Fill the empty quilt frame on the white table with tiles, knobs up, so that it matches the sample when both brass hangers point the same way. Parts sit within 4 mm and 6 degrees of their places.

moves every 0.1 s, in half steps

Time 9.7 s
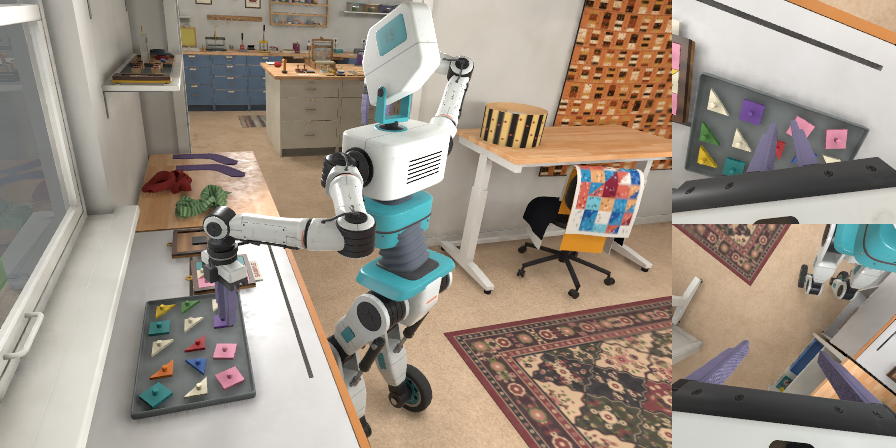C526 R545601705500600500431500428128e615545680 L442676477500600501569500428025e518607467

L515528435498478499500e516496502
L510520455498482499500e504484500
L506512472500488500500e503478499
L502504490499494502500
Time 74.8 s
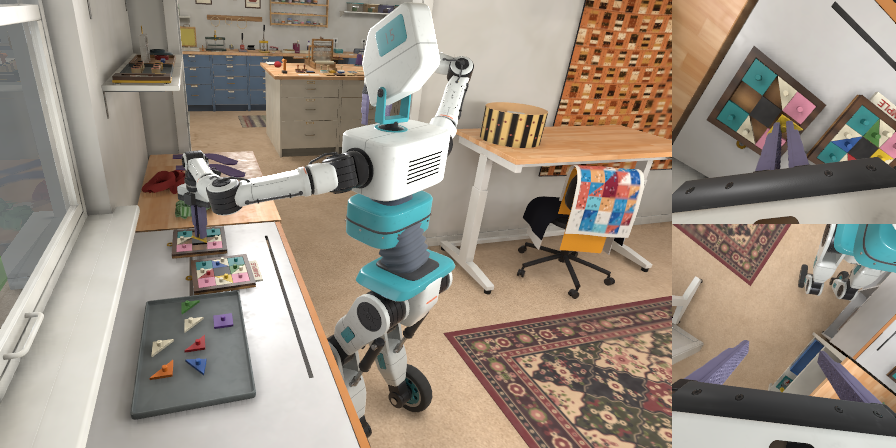C526 R545600705500600500431500428128e615545680 L394680592500600500589500454011e433614528

L499508504
L500506500
hold
hold
hold
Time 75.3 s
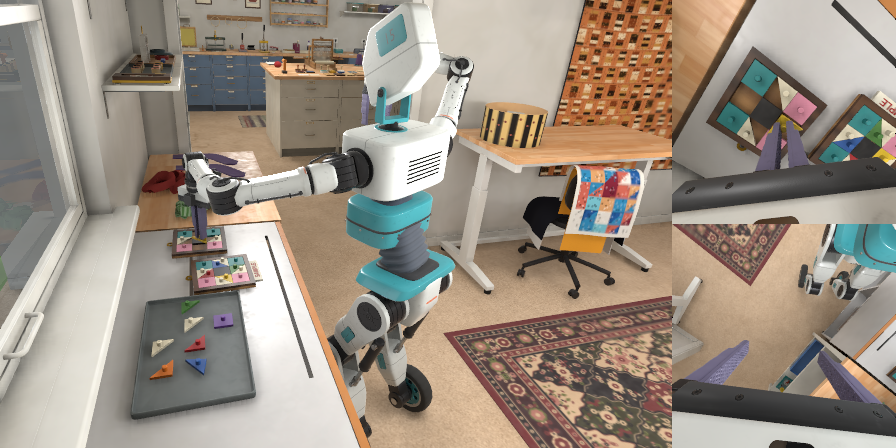C526 R545600705500600500431500428128e615545680 L394681593500600500588500453011e433614528

L501514498
L500530496
L499532497
L502526501500500500510
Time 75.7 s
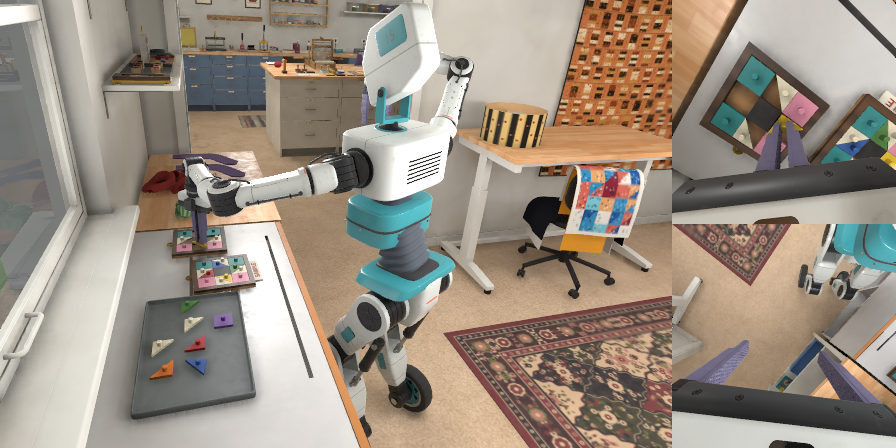C526 R544600705500600500431500428128e615545680 L394686592500600500588500453011e433616528

L501516503500500500506
hold
L500502500
hold
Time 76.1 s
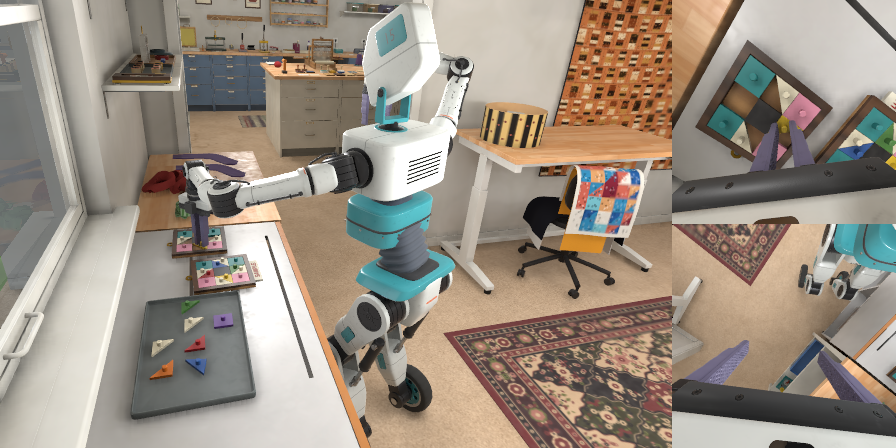C526 R545600705500600500431500428128e615545680 L394688592500600500588500453020e433617529

hold
hold
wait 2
L500486500
L499472497500500500508
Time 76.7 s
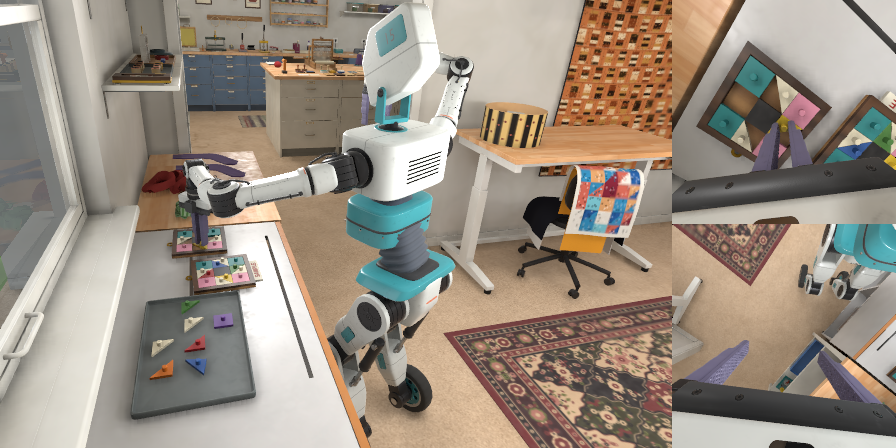C526 R544600705500600500431500428128e615545680 L394686592500600500588500453017e433616528

L499472491500494500500
L501480479500486500500
L503486458500478500500
L505490434500472500500
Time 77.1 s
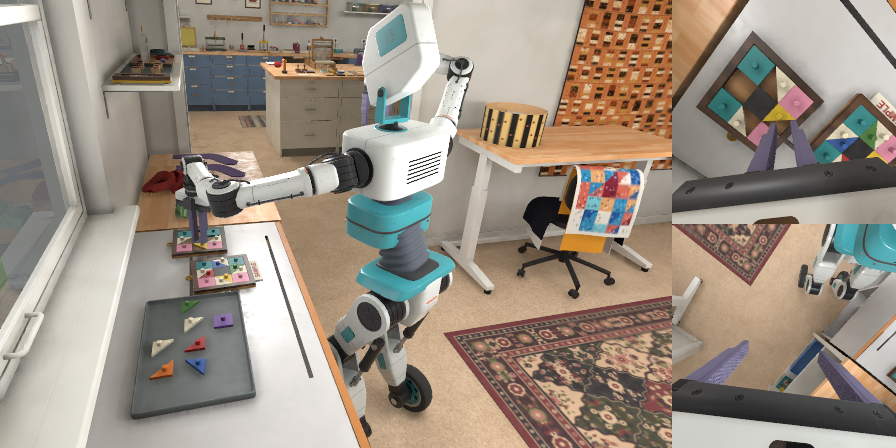C526 R545601705500600500431500428128e615545680 L394682585500600500593500464025e434614524

L507494413500470500500
L507496400500468500500
L507498396500468500500
L507500394501468498500
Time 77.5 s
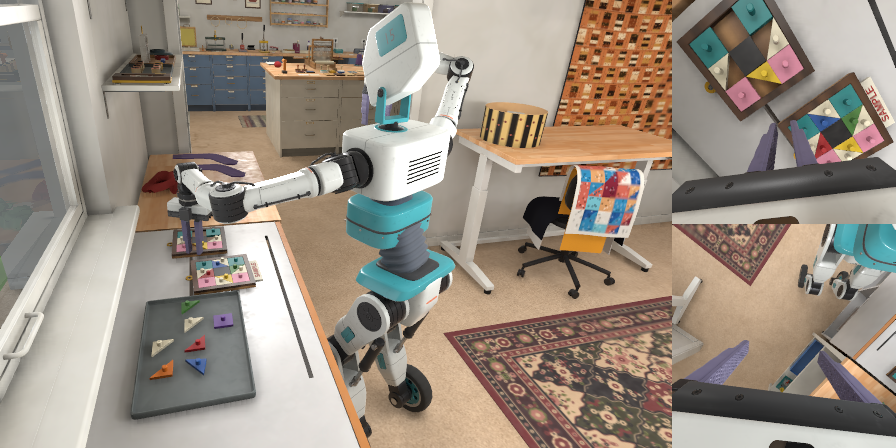C526 R545600705500600500431500428128e615545680 L396681564499600500599501487025e440609506

L507500394501470498500
L507500394500470500500
L507500396498468499500
L505500395498468499500
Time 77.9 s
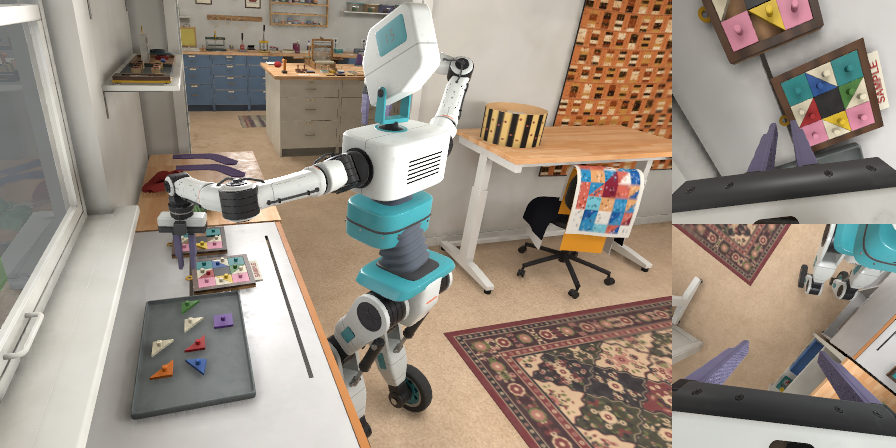C526 R545600705500600500431500428128e615545680 L397681541500600500599500511025e450601491

L507500394500470500500
L507500394500470500500
L507498394500468500500
L507500394500468500500
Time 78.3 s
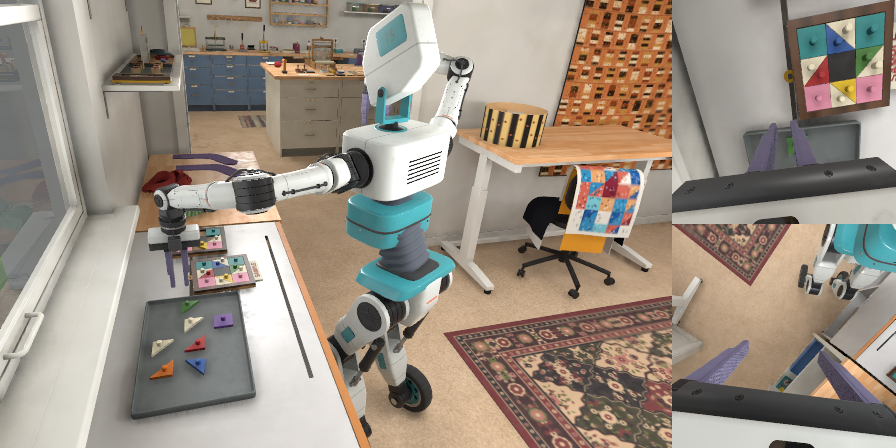C526 R545601705500600500431500428128e615545680 L399681518500600500594500534025e460592483

L507500394500470500500e536474477
L507500396498470499500e533484480
L505500395500468500500
L505500393500468500500
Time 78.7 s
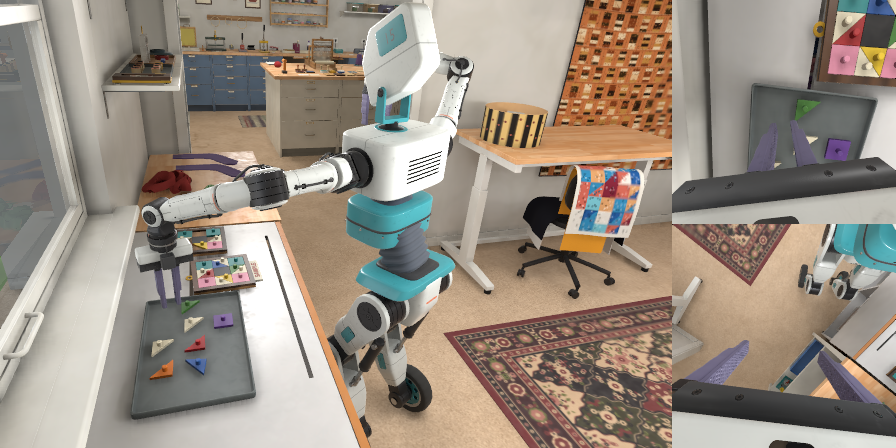C526 R545600705500600500431500428128e615545680 L400681495500600501583500555025e468587478

L507500394498470499500
L508502398498470499500
L506504408500468500500
L505508423500470500500
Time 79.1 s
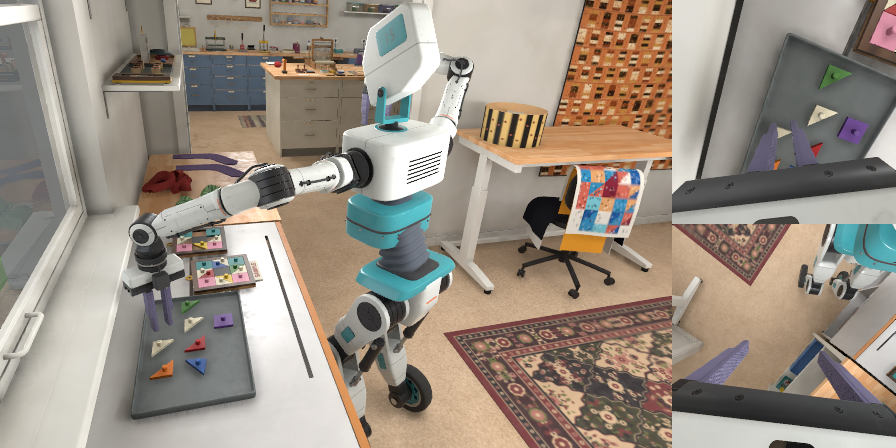C526 R545600705500600500431500428128e615545680 L402681476500600500570499571025e471585477

L503512446498476499500
L502512467497482501500
L499508485499490502500
L500502494
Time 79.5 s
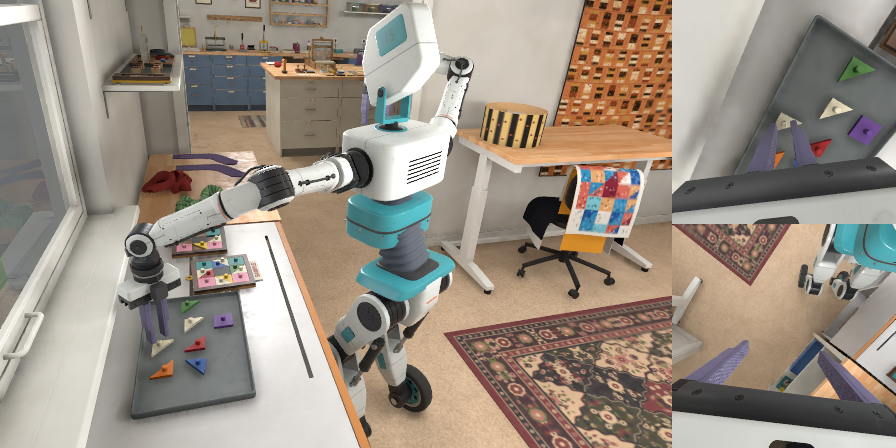C526 R545600705500600500431500428128e615545680 L402684467500600500559500581025e471586477

hold
hold
hold
hold
L500512500
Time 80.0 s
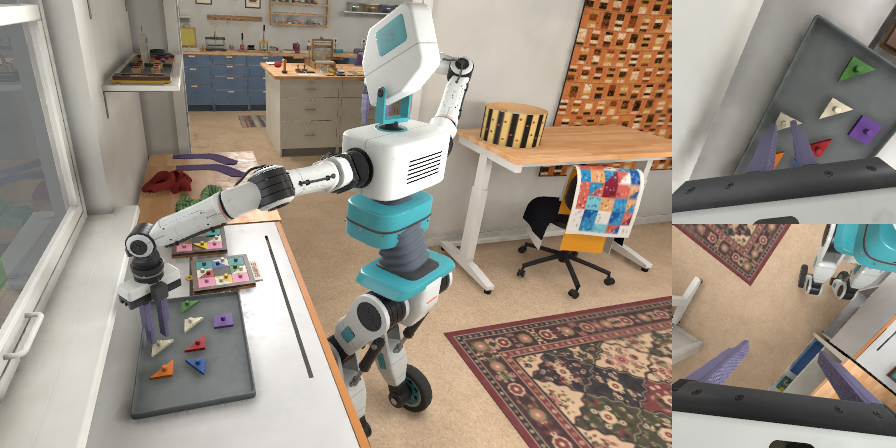C526 R545600705500600500431500428128e615545680 L402684467500600500559500580025e471586477

L500524500
L499524502
L500516500
L500508500
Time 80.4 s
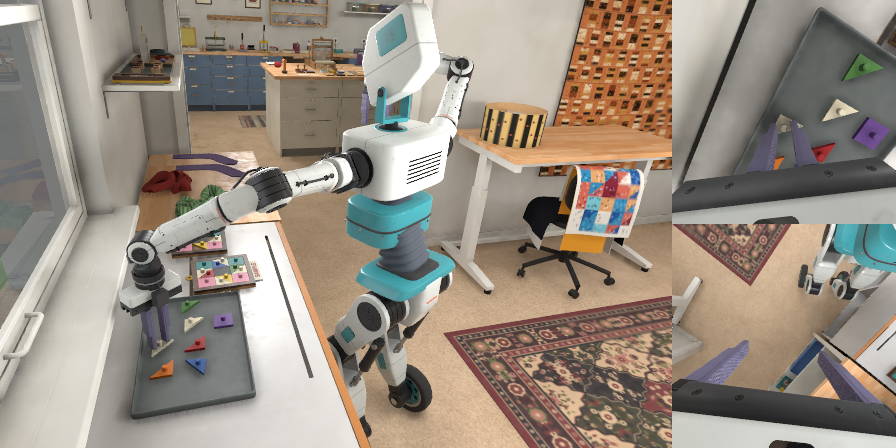C526 R544600705500600500431500428128e615545680 L402688467500600500559500580025e469588477

hold
hold
L500500500500500500475
L500502500
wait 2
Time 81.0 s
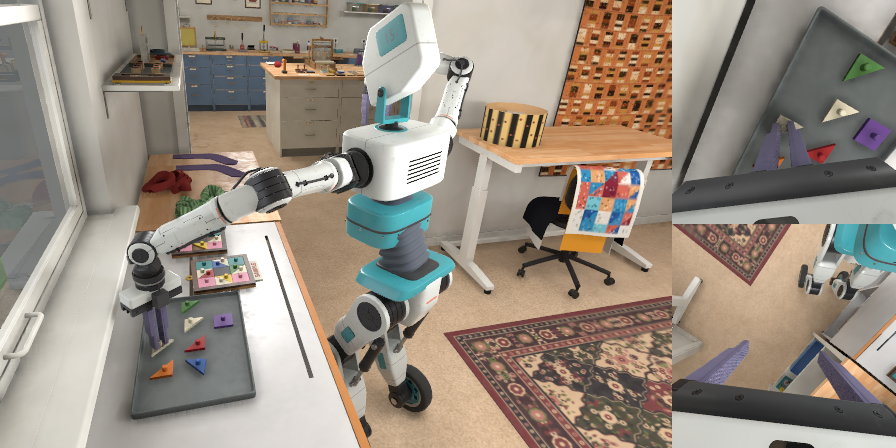C526 R545600705500600500431500428128e615545680 L402689467500600500559500580011e469588477

hold
hold
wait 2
L500484500
L499470502500498500500
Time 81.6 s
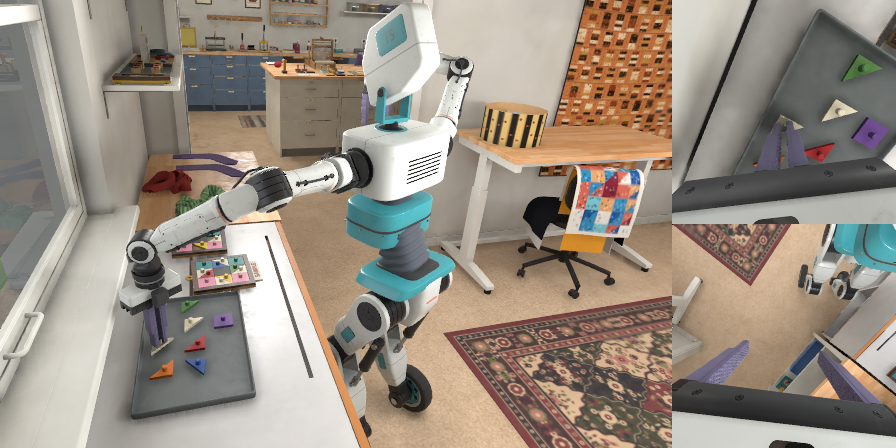C526 R544600705500600500431500428128e615545680 L402687467500600500559500581011e469587477

L499464508500492500500e513492494
L499466521501484498500e512492496
L496472545500474500500e504488500
L493480570500466500500e497490503
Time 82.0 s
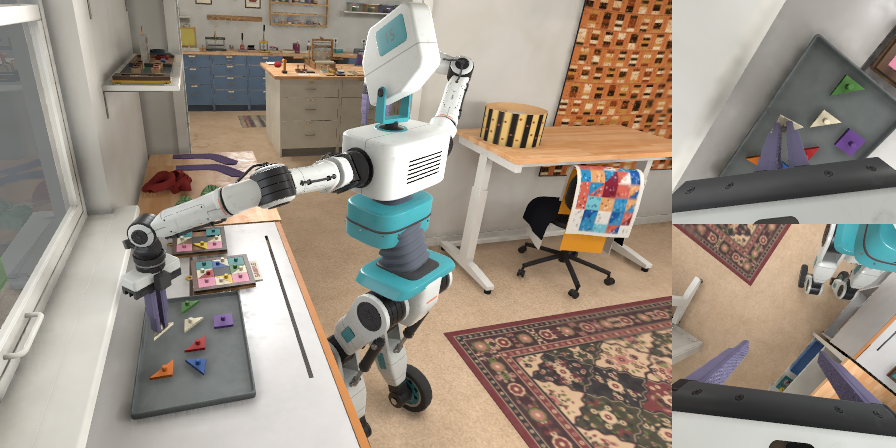C526 R545601704500600500431500428128e615545680 L401680475500600500547500589011e472585476

L492488591500462500500
L491494605501462498500
L491498612501462498500
L490500614500462500500
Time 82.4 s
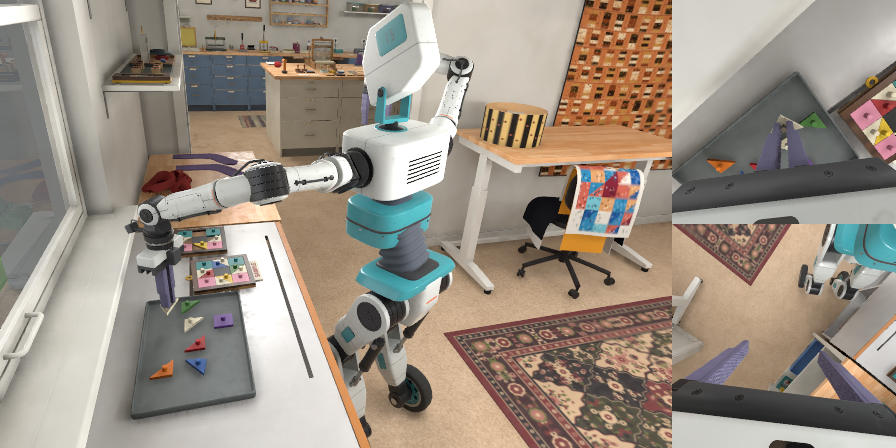C526 R544600705500600500431500428128e615545680 L399679497500600499520501598011e468584479

L491500612502462501500
L491500612502462501500
L490500614502462501500
L488500613500462500500
